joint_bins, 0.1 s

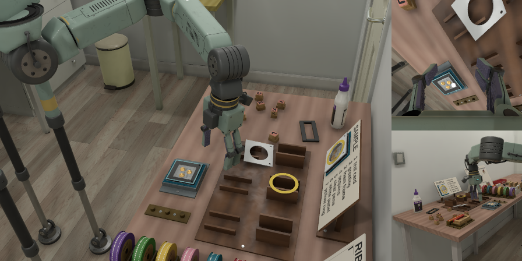R joints -56 101 96 107 75 85 -106, 683 25 751, -12 0 -99, 84 -54 -10, 83. Torso joints 560. Base. Camera 906 -689 1391, -29 74 -61, 95 31 -7

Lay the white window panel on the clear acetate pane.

132 127 129 116 128 133 150 176 128 128 128 128
